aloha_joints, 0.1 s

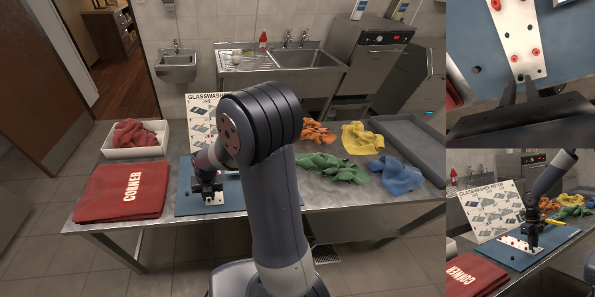R joints -26 34 104 0 41 26, 403 167 54, 0 0 -100, 0 -100 0, 22. Torso joints 527. Base. Head -6 45. Camera 22 146 706, 70 -7 -71, -10 -100 0
[-0.452, 0.599, 1.822, 0.000, 0.717, 0.452, 0.20, 0.527, 0.000, 0.000, 0.000, -0.096, 0.785]

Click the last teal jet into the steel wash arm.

[-0.450, 0.618, 1.824, 0.001, 0.697, 0.449, 0.20, 0.527, 0.000, 0.000, 0.000, -0.097, 0.785]
